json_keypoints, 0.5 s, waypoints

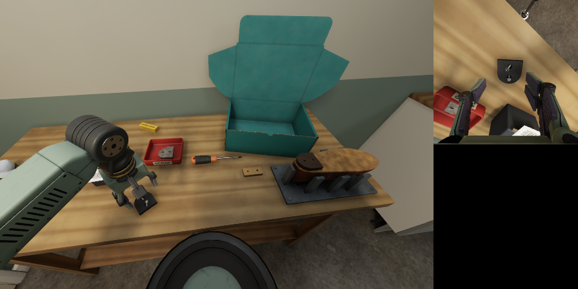R 477 208 62, 10 7 -99, -65 76 -1, 76. Base. Head -4 46. Camera 236 -5 499, 69 -5 -72, -7 -100 0
{"arm": {"points": [464.7, 199.7, 180.7, 508.1, 172.1, 62.1, 445.6, 244.6, 61.1]}, "base": [0.0, 0.0, 0.000], "head": [-0.068, 0.804]}

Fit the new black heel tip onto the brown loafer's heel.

{"arm": {"points": [464.4, 209.2, 162.9, 493.8, 171.9, 42.7, 434.8, 247.4, 43.0]}, "base": [-0.1, 0.2, 0.000], "head": [-0.071, 0.802]}
